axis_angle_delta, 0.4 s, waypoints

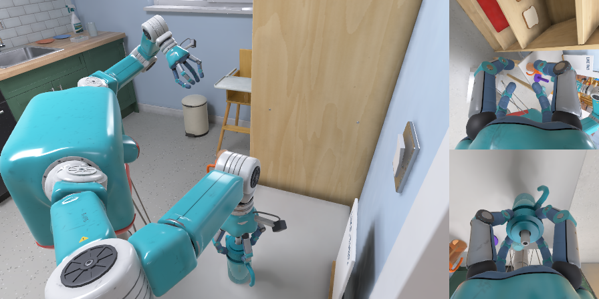R 350 -392 112, 1 0 -100, -100 0 -1, 51, tips 0 -30 122, 32 0 122, 0 34 122, -32 0 122. L 401 181 299, 46 -44 -77, 76 -25 60, 46, tips 0 29 123, 30 0 123, 0 -30 123, -29 0 123. Base. Camera 202 -782 657, 25 79 -56, 95 -32 -3

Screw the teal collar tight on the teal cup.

right position: -0.2 -0.1 -0.6; rotation: 0.01 0.01 -1.00 51.6; gripper: 3.7; thumb: 0.0 2.4 -1.1; index: -3.4 0.2 -1.6; middle: 0.0 -3.5 -1.7; ring: 3.3 0.2 -1.6
left position: 0.0 -0.1 0.0; rotation: 0.58 0.81 0.11 0.1; gripper: 4.6; thumb: 0.0 -0.1 0.0; index: 0.0 0.0 0.0; middle: 0.0 0.0 0.0; ring: -0.1 0.0 0.1
base: 0.0 0.0 0.0
